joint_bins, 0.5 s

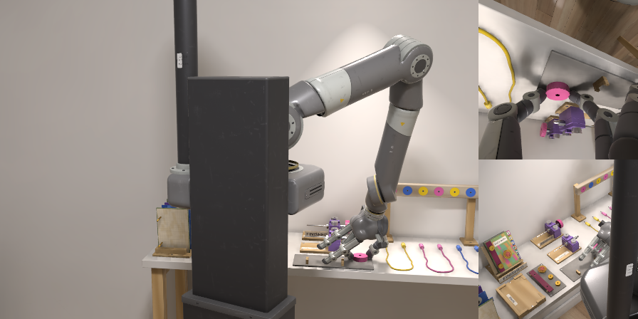R joints 43 62 23 117 -53 -12 -106, 555 -59 24, 37 33 -87, -66 75 0, 41, tips 0 -34 176, 30 125 157, 0 30 179, -30 125 157. Torso joints 901. Base. Camera -1085 -597 621, 84 51 -17, 51 -86 -1

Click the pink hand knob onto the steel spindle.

127 128 127 128 129 127 128 36 128 142 123 128 121 134 128 106 118 128 121 134 128 128 128 128
